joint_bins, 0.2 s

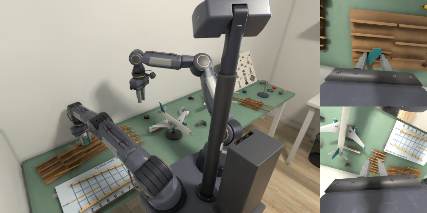R joints -7 46 50 66 -41 100 -153, 475 -9 309, -10 1 -100, -43 90 6, 23. L joints 5 79 -14 20 -6 85 4, 674 280 26, -11 -2 -99, -18 98 0, 39. Torso joints 512. Base. Camera -339 456 848, 69 -49 -53, -59 -81 -1

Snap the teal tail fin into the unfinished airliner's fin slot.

128 128 128 128 128 128 128 53 128 128 128 128 128 128 128 52 128 128 128 128
